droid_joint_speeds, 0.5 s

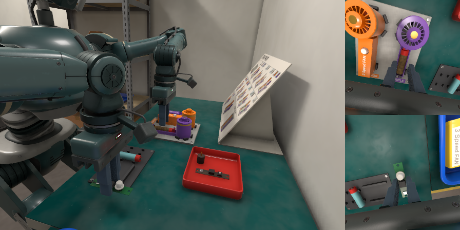R joints 112 61 -108 129 -81 85 -114, 348 -227 852, 0 -1 -100, 0 -100 1, 17. L joints 108 34 -102 121 102 -80 85, 353 89 855, 0 -1 -100, 0 -100 1, 24. Torso joints 254. Base. Camera 529 -477 1114, -23 90 -37, 96 27 4

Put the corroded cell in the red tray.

[0.00, 0.00, 0.00, 0.00, 0.00, 0.00, 0.00, 0.88, -0.08, -0.01, -0.06, 0.00, -0.10, 0.05, 0.02, 0.78, 0.000, 0.000, 0.000, 0.000]
